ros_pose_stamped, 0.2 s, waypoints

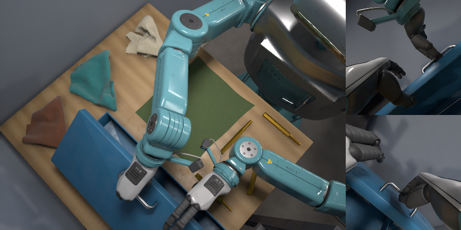R 749 -88 1062, 12 0 -99, 99 0 12, 0, tips 15 49 121, 17 56 124, 5 50 124. L 731 26 1075, 85 0 -52, -52 0 -85, 64, tips 15 -5 124, 21 -84 126, 4 -84 125. Base. Camera 715 -6 1773, -21 -20 -96, -70 72 1
right_pose: {position: {x: 0.7493, y: -0.0883, z: 1.0619}, orientation: {x: 0.707, y: 0.705, z: 0.044, w: 0.042}}
right_gripper: {position: 0.0000}
right_thumb: {thumb_x: 0.0151, thumb_y: 0.0489, thumb_z: 0.1210}
right_index: {index_x: 0.0173, index_y: 0.0561, index_z: 0.1242}
right_middle: {middle_x: 0.0046, middle_y: 0.0502, middle_z: 0.1238}
left_pose: {position: {x: 0.7307, y: 0.0255, z: 1.0752}, orientation: {x: -0.616, y: 0.617, z: -0.348, w: 0.345}}
left_gripper: {position: 0.0638}
left_thumb: {thumb_x: 0.0149, thumb_y: -0.0054, thumb_z: 0.1243}
left_index: {index_x: 0.0210, index_y: -0.0841, index_z: 0.1256}
left_middle: {middle_x: 0.0043, middle_y: -0.0844, middle_z: 0.1253}
base: {forward: 0.0000, left: 0.0000, turn_left: 0.000}

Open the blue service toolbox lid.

right_pose: {position: {x: 0.7465, y: -0.0883, z: 1.0639}, orientation: {x: 0.707, y: 0.705, z: 0.045, w: 0.043}}
right_thumb: {thumb_x: 0.0195, thumb_y: 0.0727, thumb_z: 0.1070}
right_index: {index_x: 0.0200, index_y: 0.0364, index_z: 0.1151}
right_middle: {middle_x: 0.0047, middle_y: 0.0428, middle_z: 0.1191}
left_pose: {position: {x: 0.7293, y: 0.0270, z: 1.0752}, orientation: {x: -0.616, y: 0.616, z: -0.349, w: 0.346}}
left_gripper: {position: 0.0469}
left_thumb: {thumb_x: 0.0149, thumb_y: -0.0117, thumb_z: 0.1243}
left_index: {index_x: 0.0210, index_y: -0.0843, index_z: 0.1256}
left_middle: {middle_x: 0.0043, middle_y: -0.0835, middle_z: 0.1253}
base: {forward: 0.0005, left: 0.0000, turn_left: 0.000}
